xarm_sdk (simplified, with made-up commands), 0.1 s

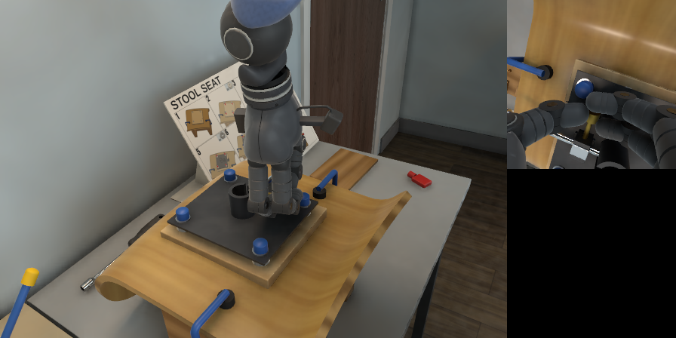R 427 -593 242, -16 -12 -98, 59 78 -19, 2, tips 0 -14 159, 15 4 158, -15 15 161. Base. Camera 601 -107 625, -21 -81 -54, -95 29 -7
arm.set_servo_cartesian([427.0, -592.6, 241.8, -168.8, -2.9, 142.5])
arm.set_gripper_position(9)
arm.move_thumb(0.0, -14.4, 159.3)
arm.move_index(15.2, 3.8, 157.7)
arm.move_middle(-15.2, 15.5, 161.0)
base.move(0.0, 0.0, 0.0)

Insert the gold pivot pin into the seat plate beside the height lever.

arm.set_servo_cartesian([429.6, -595.7, 240.2, -168.2, -1.5, 142.5])
arm.set_gripper_position(0)
arm.move_thumb(0.0, -9.3, 155.9)
arm.move_index(15.2, 4.5, 157.8)
arm.move_middle(-15.2, 6.7, 156.6)
